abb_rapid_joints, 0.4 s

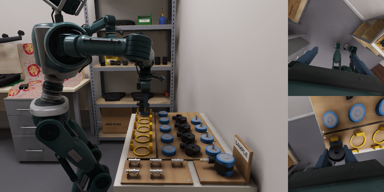R joints 88 52 -106 117 -99 75 -90, 391 -204 70, 0 1 -100, -41 -91 -1, 48. L joints 116 59 -89 126 115 -101 69, 331 217 301, 0 0 -100, 0 -100 0, 110. Torso joints 401. Base. Camera 11 -1088 387, 37 89 -28, 92 -39 -2
T_ROB_R: MoveAbsJ [88.5,52.0,-106.0,116.8,-98.7,74.8,-89.7], vmax, fine, tool0;
T_ROB_R: g_MoveTo 47.7;
T_ROB_L: MoveAbsJ [115.9,59.0,-89.3,125.7,114.6,-100.5,69.1], vmax, fine, tool0;
T_ROB_L: g_MoveTo 110.0;
Set_torso [401.5];
Set_base [0.0,0.0,0.0];

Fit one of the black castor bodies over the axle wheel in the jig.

T_ROB_R: MoveAbsJ [84.8,50.9,-107.5,114.9,-102.4,71.6,-89.6], vmax, fine, tool0;
T_ROB_R: g_MoveTo 37.9;
Set_base [-0.3,-0.1,0.0];
